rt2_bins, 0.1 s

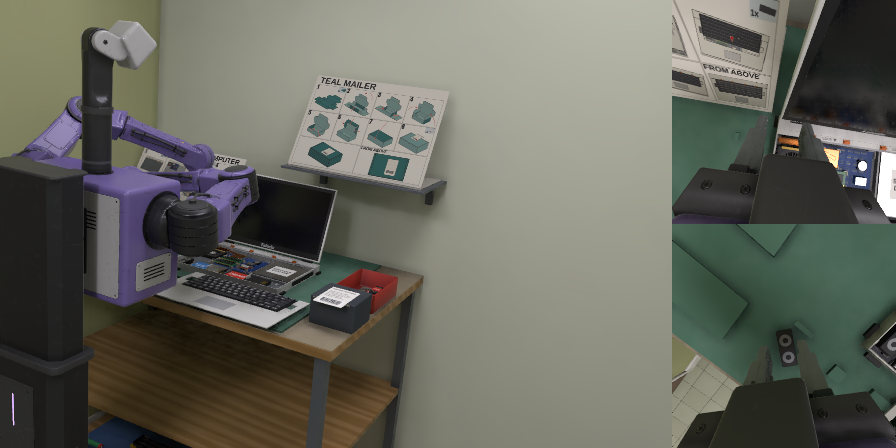R 372 207 883, 16 19 -97, 77 -64 0, 34. L 670 120 952, 50 -1 -86, 1 -100 1, 41. Base. Camera -1002 -1055 1486, 88 40 -26, 44 -89 10

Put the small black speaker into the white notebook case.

0 128 128 126 128 128 128 164 128 128 128 128 128 128 145 128 128 128
